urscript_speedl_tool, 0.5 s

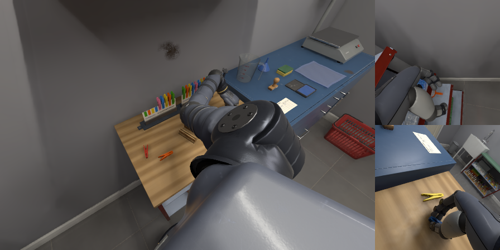R 241 647 630, 3 100 6, 88 0 -48, 7, tips 15 35 125, 24 57 125, 6 57 126, -10 42 56, -22 42 51. L -610 452 -108, 0 100 0, 93 0 -35, 36, tips 15 -21 124, 24 -72 125, 6 -73 125, -10 -40 66, -21 -39 60. Base. Head -58 52. Camera 663, 0 79 62, 100 0 0

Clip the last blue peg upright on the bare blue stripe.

speedl(in_tool([-0.006, 0.000, -0.048, 0.00, 0.00, 0.00]), a=5) # right
rq_move(199) # right
set_thumb([0.000, -0.032, 0.004]) # right
set_index([0.001, 0.025, 0.003]) # right
set_middle([0.000, 0.027, 0.004]) # right
set_ring([0.001, -0.001, 0.004]) # right
set_little([0.001, -0.002, 0.001]) # right
speedl(in_tool([0.000, 0.000, 0.000, 0.00, 0.00, 0.00]), a=5) # left
rq_move(159) # left
set_thumb([0.000, 0.000, 0.000]) # left
set_index([0.000, 0.000, 0.000]) # left
set_middle([0.000, 0.000, 0.000]) # left
set_ring([0.000, 0.000, 0.000]) # left
set_little([0.000, 0.000, 0.000]) # left
set_base([0.000, 0.000, 0.000])
set_head([0.00, 0.00])
